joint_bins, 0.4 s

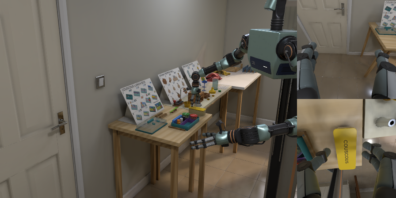R joints -16 60 70 66 -65 114, 307 -638 939, -1 -2 -100, -68 -73 2, 72, tips 0 -45 146, 12 44 147, -12 43 146. L joints -6 36 88 105 -39 9, 560 312 1082, 75 -58 -32, -62 -78 -4, 126, tips 0 75 145, 12 -74 147, -12 -74 147. Torso joints 934. Base. Camera 935 1459 1661, -11 -95 -30, -99 12 -1

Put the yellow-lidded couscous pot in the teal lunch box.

139 116 115 118 128 119 145 128 128 128 128 128 128 128 128 128 128 128 128 128 128 128 255 128 128 128 128 128 128 128 128 128 128 128 128 128
